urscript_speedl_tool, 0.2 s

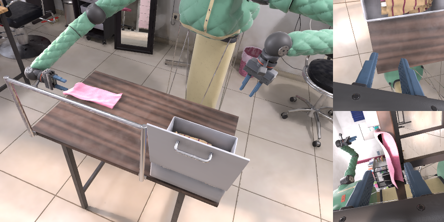R -489 889 1077, 94 7 -35, -6 100 2, 52. L 384 582 758, -20 98 -3, -74 -13 66, 36. Camera 1653, 7 69 72, 100 -10 0

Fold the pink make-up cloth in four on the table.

speedl(in_tool([0.001, 0.013, 0.048, 0.00, 0.00, 0.00]), a=5) # right
rq_move(132) # right
speedl(in_tool([0.000, 0.000, 0.000, 0.00, 0.00, 0.00]), a=5) # left
rq_move(172) # left
